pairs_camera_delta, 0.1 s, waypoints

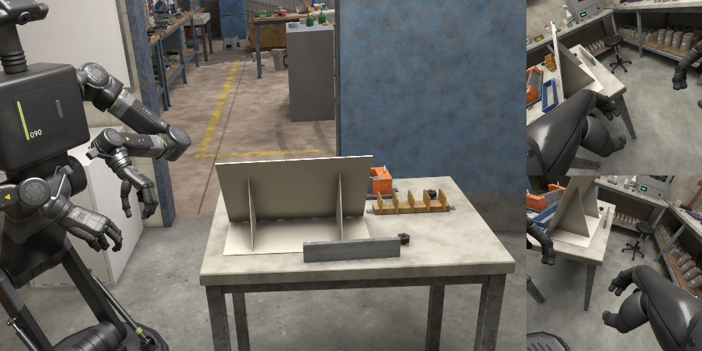R -396 173 1266, 15 72 68, 96 4 -26, 36, tips 15 21 124, 24 72 126, 6 72 125, -10 41 66, -21 39 60. L -355 107 1410, -2 100 7, -96 -4 26, 36, tips 15 -22 124, 23 -72 126, 6 -72 125, -10 -40 66, -21 -39 60. Base. Camera 765, -7 -91 -40

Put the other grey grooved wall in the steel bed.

R: position x=+1 y=+0 z=+0 thumb thumb_x=+0 thumb_y=+0 thumb_z=+0 index index_x=+0 index_y=+0 index_z=+0 middle middle_x=+0 middle_y=+0 middle_z=+0 ring ring_x=+0 ring_y=+0 ring_z=+0 little little_x=+1 little_y=+1 little_z=-1 | L: position x=+0 y=+0 z=+0 rotation rx=+0.2 ry=-0.2 rz=+0.1 thumb thumb_x=+0 thumb_y=+0 thumb_z=+0 index index_x=+0 index_y=+0 index_z=+0 middle middle_x=+0 middle_y=+0 middle_z=+0 ring ring_x=+0 ring_y=+0 ring_z=+0 little little_x=+0 little_y=+1 little_z=-1 | base forward=+34 left=-57 turn_left=+5.3
